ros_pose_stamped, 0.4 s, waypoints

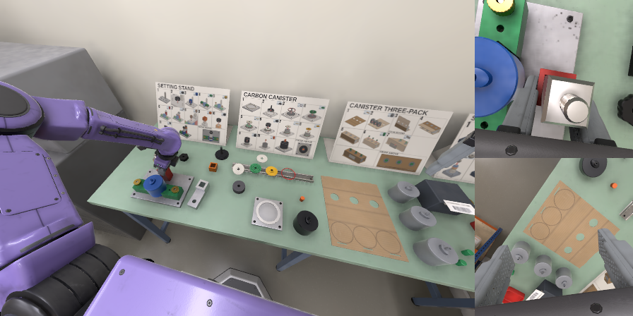R 352 -330 417, 0 0 -100, 64 77 0, 94. L 455 435 86, -1 42 -91, 100 3 0, 36. Base. Camera 126 19 647, 63 16 -76, 24 -97 0
right_pose: {position: {x: 0.3522, y: -0.3298, z: 0.4172}, orientation: {x: -0.342, y: -0.940, z: 0.000, w: 0.000}}
right_gripper: {position: 0.0940}
left_pose: {position: {x: 0.4552, y: 0.4352, z: 0.0863}, orientation: {x: -0.678, y: -0.702, z: -0.152, w: 0.156}}
left_gripper: {position: 0.0355}
base: {forward: 0.0000, left: 0.0000, turn_left: 0.000}

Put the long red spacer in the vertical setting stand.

right_pose: {position: {x: 0.3519, y: -0.3297, z: 0.4174}, orientation: {x: -0.342, y: -0.940, z: 0.000, w: 0.000}}
left_pose: {position: {x: 0.4544, y: 0.4350, z: 0.0852}, orientation: {x: -0.679, y: -0.702, z: -0.152, w: 0.156}}
left_gripper: {position: 0.0505}
